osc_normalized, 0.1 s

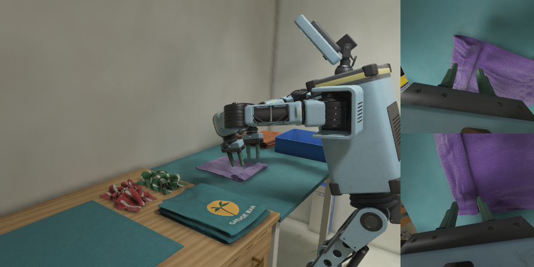R 498 -64 869, -24 19 -95, 97 -1 -25, 44. L 495 103 870, -24 -19 -95, 97 1 -25, 44. Base. Camera -267 1374 1381, 60 -76 -24, -78 -62 2

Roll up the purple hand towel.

[-0.034, -0.004, 0.002, 0.000, -0.095, -0.001, 0.20, -0.035, 0.000, 0.006, -0.004, -0.105, 0.002, 0.21, 0.000, 0.000, 0.000]
